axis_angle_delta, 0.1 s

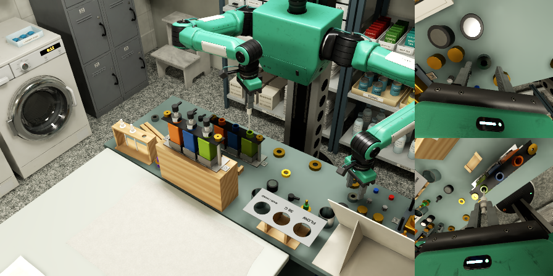R 534 99 268, 0 1 -100, -49 -87 -1, 13. L 498 522 48, 1 0 -100, -50 -87 0, 52. Base. Camera 1535 810 1162, -56 -52 -65, -64 77 -7

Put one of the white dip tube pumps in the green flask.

right position: -0.2 0.2 -0.6; rotation: 0.60 0.80 0.02 0.3; gripper: 0.9
left position: 0.0 0.0 0.0
